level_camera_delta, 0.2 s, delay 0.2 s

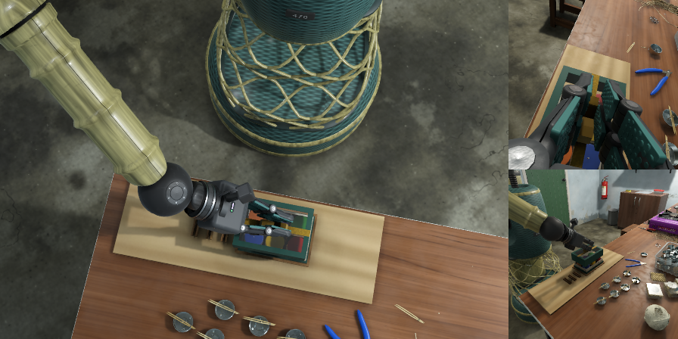R 41 1099 172, 78 60 -15, -19 1 -98, 14. Camera 1236, 0 97 24, 100 0 0

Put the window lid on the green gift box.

R505503500499500500497
